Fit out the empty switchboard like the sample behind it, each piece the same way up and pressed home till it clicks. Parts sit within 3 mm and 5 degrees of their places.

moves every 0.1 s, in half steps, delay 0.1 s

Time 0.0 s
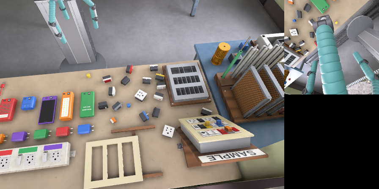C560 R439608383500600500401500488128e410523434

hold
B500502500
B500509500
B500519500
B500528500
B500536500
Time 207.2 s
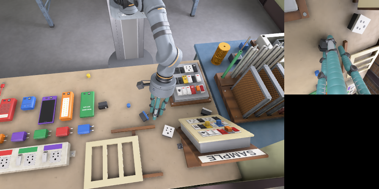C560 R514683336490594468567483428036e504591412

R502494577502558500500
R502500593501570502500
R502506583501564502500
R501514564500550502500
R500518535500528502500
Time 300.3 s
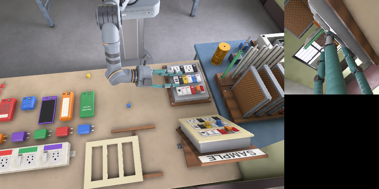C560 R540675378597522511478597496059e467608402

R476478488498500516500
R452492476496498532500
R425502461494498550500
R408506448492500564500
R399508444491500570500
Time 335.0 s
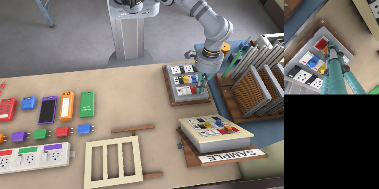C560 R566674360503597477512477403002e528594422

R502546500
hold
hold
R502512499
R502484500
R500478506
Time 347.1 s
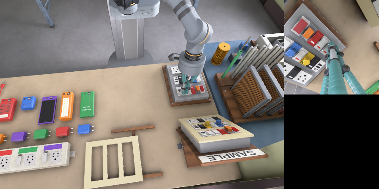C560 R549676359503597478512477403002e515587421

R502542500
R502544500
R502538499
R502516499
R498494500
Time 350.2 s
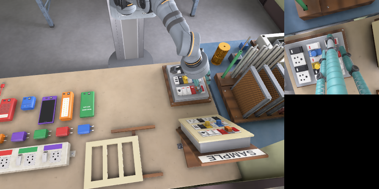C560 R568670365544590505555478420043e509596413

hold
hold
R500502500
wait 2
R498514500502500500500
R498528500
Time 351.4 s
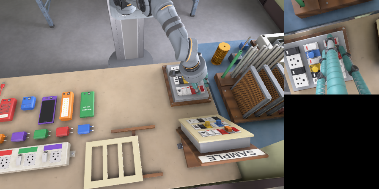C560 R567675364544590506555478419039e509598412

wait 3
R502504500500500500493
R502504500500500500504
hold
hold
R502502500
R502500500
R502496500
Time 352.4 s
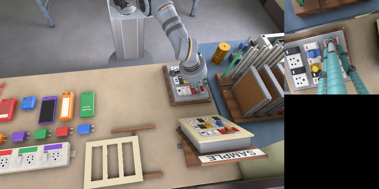C560 R567675364543590506555479419029e509598412

hold
R502494500
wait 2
R502498500
R502500500499500498510
hold
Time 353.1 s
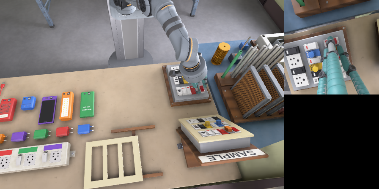C560 R567675364543590506555478419030e509598412

R502498500500500500500
hold
hold
hold
hold
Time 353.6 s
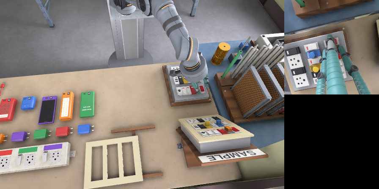C560 R568675364543590505555478419040e509598412

hold
hold
R500480500
R497464497500504500500
R481470485504522501500
R459490467509542504500
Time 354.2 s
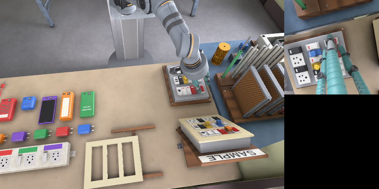C560 R566670363543590503550479416040e508595413

R437500447513566505500
R425502436516584502500
R417500434516592500500
R416502432517592496500
R418504430516592492500
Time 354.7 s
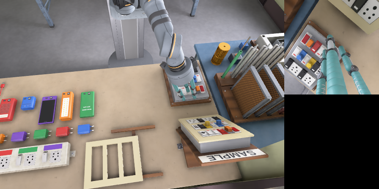C560 R546670347539591486477494403040e498590412

R418504432513592489500
R418504432512592486500
R418504432511590482500
R418508432510590478500
R418508432506590475500
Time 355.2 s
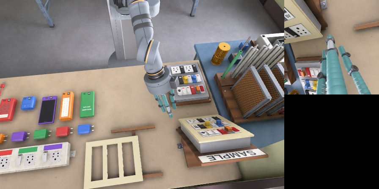C560 R523672329532588465412513454040e489589410

R416508432505590470500
R418510432504588468500
R418512432503586464500
R418510430501586461500
R416512430500584457500
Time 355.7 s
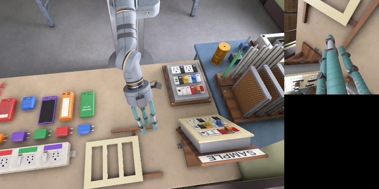C560 R500674311522581446416544532040e482594406

R418512430497580454500
R416512432494580451500
R419512435494576451500
R433512444494562457500
R453512457494546466500
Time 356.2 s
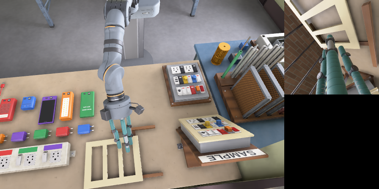C560 R478678294512572431479570569040e475607401

R475506475495524480500
R492502492497508495500
hold
hold
hold
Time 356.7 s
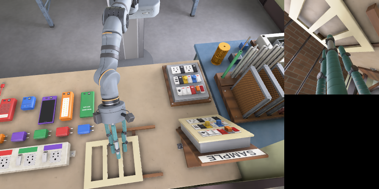C560 R475679291510569428493572569039e474611400

hold
R502514499
R502528499
R500534500
R498530500
R498522500
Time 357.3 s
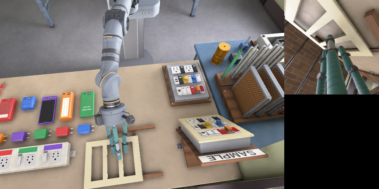C560 R475685291510569428493572569040e474615399

R500512498500500500473
R500506500
R502506500
hold
hold
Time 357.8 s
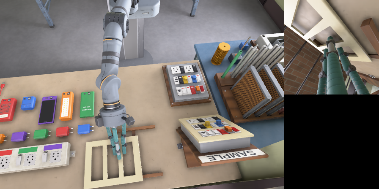C560 R475687291510569429493572569022e474616399

R498500500
hold
hold
hold
hold
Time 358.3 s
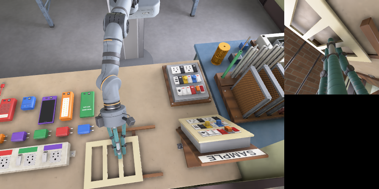C560 R475687291510569428493572569021e474616399

R498498500
hold
hold
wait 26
R500492500
R501486504500498500500
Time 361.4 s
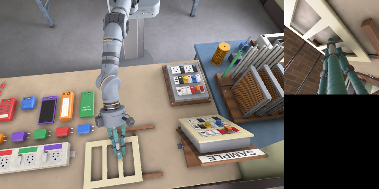C560 R475687291510569429493572569021e473616399

R502482523501492502500
R505484547505486503500
R507484570507480506500
R513486588508472508500
R519486597510468509500
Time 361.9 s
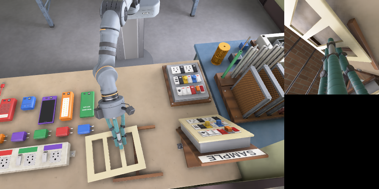C560 R476682305518573433479569569021e473600405

R523486598511468507500
R527486597511466505500
R532486596511466505500
R536484596509464506500
R541484593509462504500
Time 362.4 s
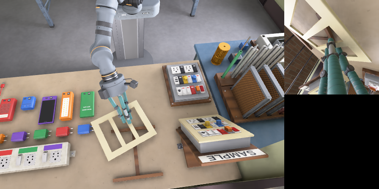C560 R484678330532579447454561564021e473584415

R546484588508462502500
R549482586508462502500
R553480583506462501500
R560480583506462501500
R565482578504462499500
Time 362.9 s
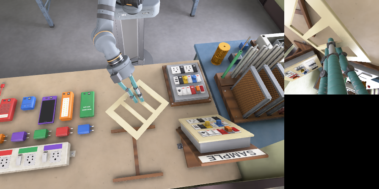C560 R498673353545582465433557548021e475575423

R570484575505460497500
R571484569503462497500
R574484566503462497500
R579486563501462494500
R581492557502464492500
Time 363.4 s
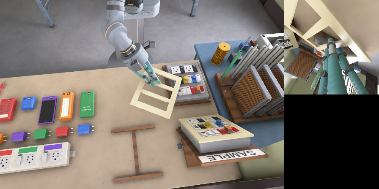C560 R518669371556581484422559523021e482571428

R584500554500466492500
R584506550500466492500
R587508546498468491500
R585508540498470491500
R572508532498476491500
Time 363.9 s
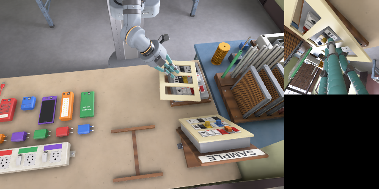C560 R541670384564576503424564498021e492574425

R552506521498482493500
R528502511499490496500
hold
hold
hold
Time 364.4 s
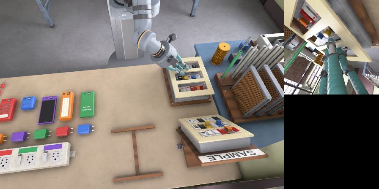C560 R549671386566575508426567491021e496575423

hold
hold
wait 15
R503508505499500512500
R506514508496500524500
R509512506496498524500
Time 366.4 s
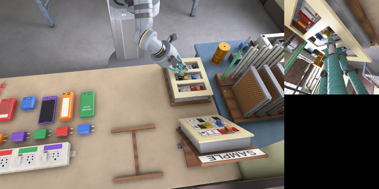C560 R549673387559580507420560491021e499574426

R503508503496500516500
R499504496498500508500
R500502494
R497502497500500502500
R496502501
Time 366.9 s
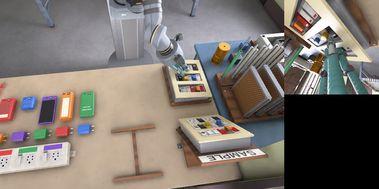C560 R549674387553585506416553490021e502574427

R495500503
hold
R496500499500500498500
R496502499
R496500499500500498500
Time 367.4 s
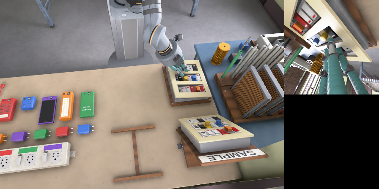C560 R549675387554584506416554490021e501574426

R498500500
hold
hold
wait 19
R500498500500500500511
hold
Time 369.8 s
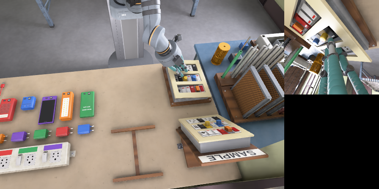C560 R549675387554584507417554490021e501574426

hold
hold
hold
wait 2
R500496500
R500490500
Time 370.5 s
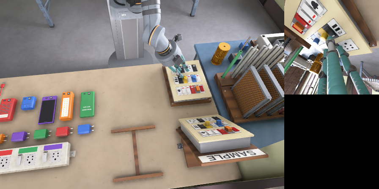C560 R549674387554584507417554490032e501574426

R500486500
R500488500
R500494500
R500498500
hold
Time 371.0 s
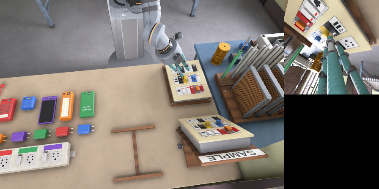C560 R549672387554584507417554490032e501573428

hold
hold
hold
R502500500
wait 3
R500494500
R500490500500504500468
R502492500502518507500
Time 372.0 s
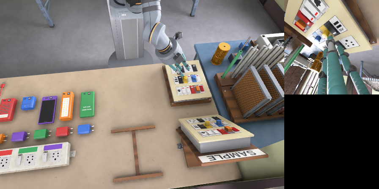C560 R549671387554584506417554490032e501572428

R504498501507536514500
R508504500508556518500
R511506499509572521500
R511506499508578518500
R509506498504578516500
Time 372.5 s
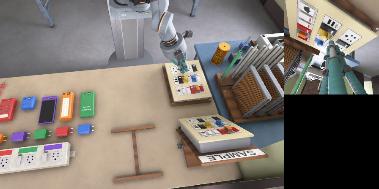C560 R551671387541591490416542534002e510567440

R507508498499578512500
R509506498496578509500e562500559
R508506500495574505500e565510562
R508508500491570502500e565522562
R504510499489566501500e560532558
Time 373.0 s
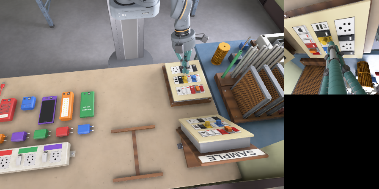C560 R553673386519593467456538581002e525568456

R502510499489556501500
R500508498490544500500
R499506498494524500500
hold
hold
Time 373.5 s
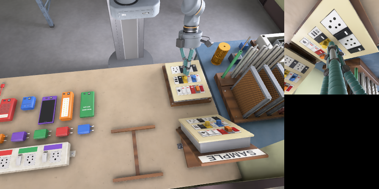C560 R554675386505590456489544589002e533573463

R500510498
R502520499
R502522499
R500520500
R498528501
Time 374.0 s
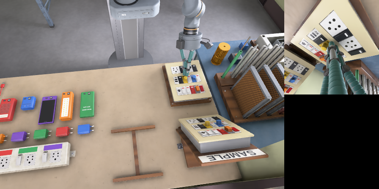C560 R554677386505589455489545589002e533575462

R498534501
R500534500
hold
hold
R498514500
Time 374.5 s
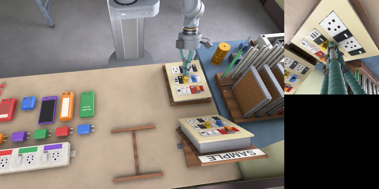C560 R554677386506589455489546588002e534575462

R500490502504500501540
R497454514504500501540
R495416530500500500540
R495400546500500500540
R495406554502500500540
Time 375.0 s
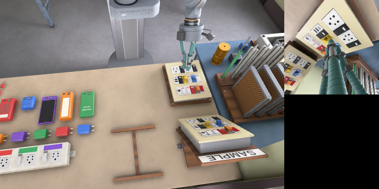C560 R554662392505590456489544589022e530567471

R494424548502500500540
R495448538502500500539
R497474520
R500492506
hold
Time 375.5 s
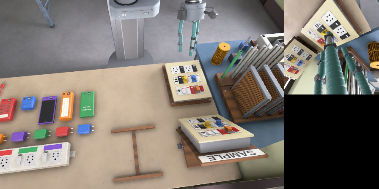C560 R553650400505590457489544589066e526561482

hold
hold
hold
hold
hold
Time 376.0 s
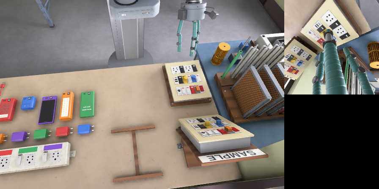C560 R553650400505590457489543589069e526561481

hold
hold
hold
hold
hold
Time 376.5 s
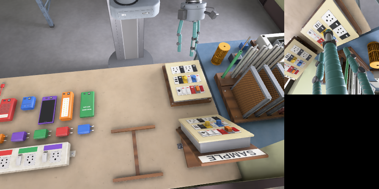C560 R553650400505590457489543589069e526561481

done
